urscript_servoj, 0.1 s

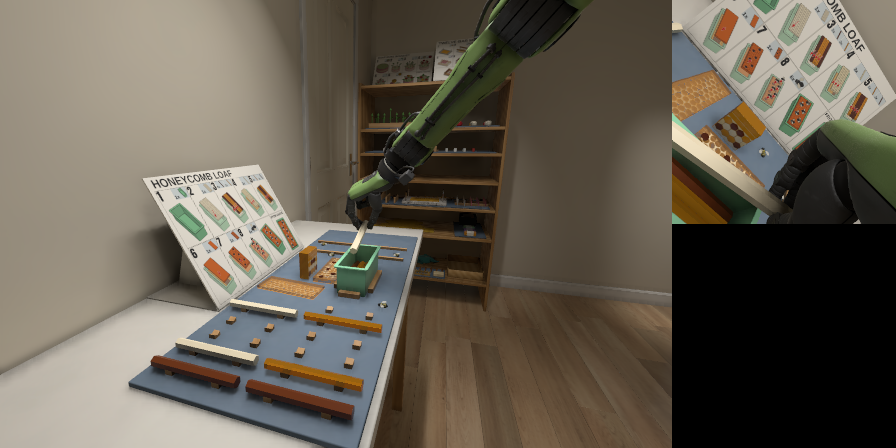R joints -46 64 36 13 85, 62 -805 137, -17 -25 -95, 76 -65 3, 9, tips 15 34 124, 24 58 125, 6 59 125, -10 43 56. Torso joints 901. Base. Camera 422 -135 330, -38 -89 -25, -92 39 -1
servoj([-0.8016, 1.1223, 0.6303, 0.2196, 1.4767])
rq_move(230)
set_thumb([0.015, 0.034, 0.124])
set_index([0.024, 0.058, 0.125])
set_middle([0.006, 0.059, 0.125])
set_ring([-0.010, 0.043, 0.056])
set_torso([0.901])
set_base([0.000, 0.000, 0.0000])

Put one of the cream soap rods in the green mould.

servoj([-0.7589, 1.0913, 0.6809, 0.0896, 1.4092])
rq_move(255)
set_thumb([0.016, 0.047, 0.120])
set_index([0.022, 0.050, 0.123])
set_middle([0.006, 0.054, 0.123])
set_ring([-0.010, 0.042, 0.056])
set_base([0.000, 0.000, 0.0005])
